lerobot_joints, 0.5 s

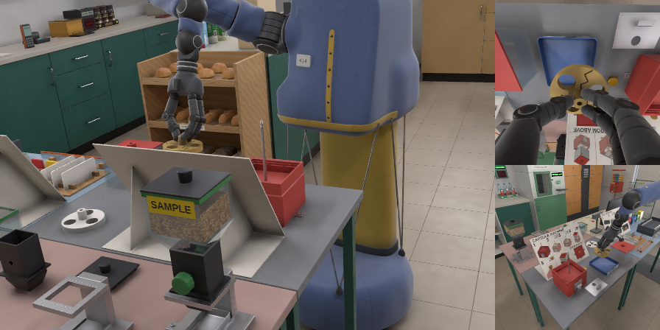R joints 126 37 -116 126 -66 1 78, 699 -130 189, 35 6 -93, -16 99 1, 11, tips 0 -17 176, 15 15 178, -15 17 178. Torso joints 521. Base. Camera 1725 965 654, -71 -60 -36, -61 78 -9
{"j1.pos": 126.3, "j2.pos": 36.9, "j3.pos": -115.5, "j4.pos": 126.4, "j5.pos": -66.5, "j6.pos": 0.8, "j7.pos": 78.5, "grip.pos": 7, "thumb_x.pos": 0.0, "thumb_y.pos": -17.0, "thumb_z.pos": 176.2, "index_x.pos": 15.2, "index_y.pos": 15.4, "index_z.pos": 177.9, "middle_x.pos": -15.2, "middle_y.pos": 17.4, "middle_z.pos": 177.8, "t1.pos": 520.6, "forward.pos": 0.0, "left.pos": 0.0, "turn_left.pos": 0.0}

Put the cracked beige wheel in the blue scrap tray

{"j1.pos": 121.8, "j2.pos": 39.2, "j3.pos": -119.1, "j4.pos": 127.6, "j5.pos": -64.6, "j6.pos": -6.6, "j7.pos": 78.0, "grip.pos": 0, "thumb_x.pos": 0.0, "thumb_y.pos": -6.1, "thumb_z.pos": 172.2, "index_x.pos": 15.2, "index_y.pos": 7.3, "index_z.pos": 174.9, "middle_x.pos": -15.2, "middle_y.pos": 8.1, "middle_z.pos": 174.4, "t1.pos": 520.4, "forward.pos": 0.0, "left.pos": 0.0, "turn_left.pos": 0.0}
